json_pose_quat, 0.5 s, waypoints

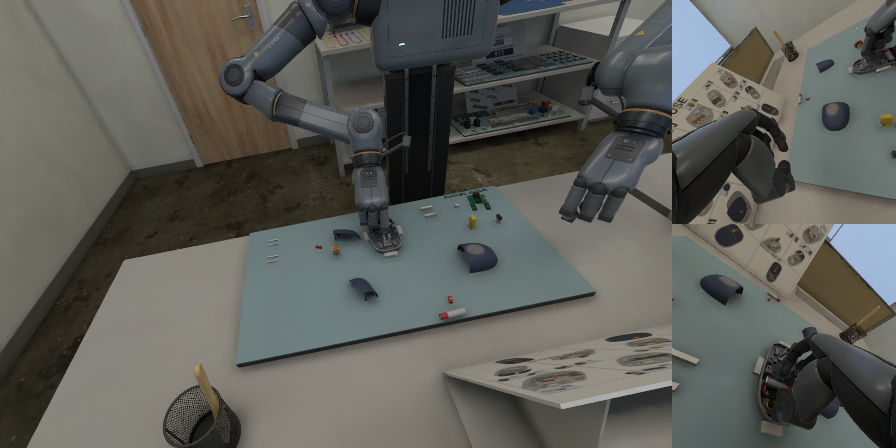R 429 -166 776, 3 0 -100, 100 -4 3, 9, tips 17 26 107, 25 59 110, 6 45 65, -13 42 58. L 559 159 876, 0 0 -100, -70 71 0, 4, tips 18 -32 108, 25 -61 109, 6 -43 74, -13 -40 67. Base. Camera 992 -180 1259, -77 -11 -63, -3 99 -14
{"right": {"position": [0.429, -0.166, 0.776], "rotation": [0.011, 0.719, 0.694, 0.012], "gripper": 0.009, "thumb": [0.017, 0.026, 0.107], "index": [0.025, 0.059, 0.110], "middle": [0.006, 0.045, 0.065], "ring": [-0.013, 0.042, 0.058]}, "left": {"position": [0.559, 0.159, 0.876], "rotation": [0.000, -0.380, 0.925, 0.000], "gripper": 0.004, "thumb": [0.018, -0.032, 0.108], "index": [0.025, -0.061, 0.109], "middle": [0.006, -0.043, 0.074], "ring": [-0.013, -0.040, 0.067]}, "base": [0.000, 0.000, 0.000]}

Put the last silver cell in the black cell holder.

{"right": {"position": [0.490, -0.139, 0.812], "rotation": [0.011, 0.711, 0.703, 0.016], "gripper": 0.005, "thumb": [0.017, 0.031, 0.108], "index": [0.025, 0.062, 0.110], "middle": [0.006, 0.044, 0.073], "ring": [-0.013, 0.040, 0.065]}, "left": {"thumb": [0.017, -0.032, 0.108], "index": [0.026, -0.061, 0.109], "middle": [0.006, -0.043, 0.075], "ring": [-0.013, -0.041, 0.067]}}
